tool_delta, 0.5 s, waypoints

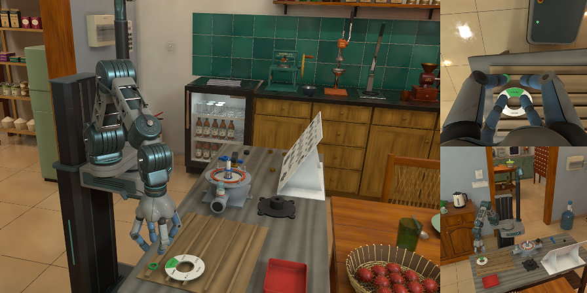R -159 623 915, 0 100 1, 89 0 46, 43, tips 0 -31 158, 31 0 158, 0 31 158, -31 0 158. Base. Camera 705, 1 34 94, 100 -3 0

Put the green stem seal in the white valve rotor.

R485482518501499501499i500500500m500500500r500500500
